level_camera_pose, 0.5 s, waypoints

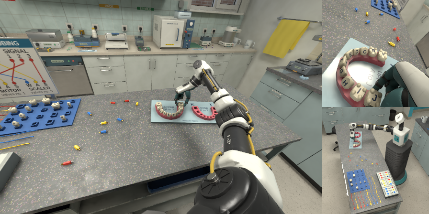R 148 453 591, -1 98 -18, -100 1 7, 17, tips 16 24 124, 15 67 126, 6 45 62, -10 43 56, -22 41 51. Base. Head -46 35. Camera 1385, 4 63 77, 100 -6 0
R537613398499598482400501507017t500500500i500500500m500500500r500500500l500500500 B500500500 E500500

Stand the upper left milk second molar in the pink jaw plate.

R537615398499598482400501507002t501516496i502483495l501499500
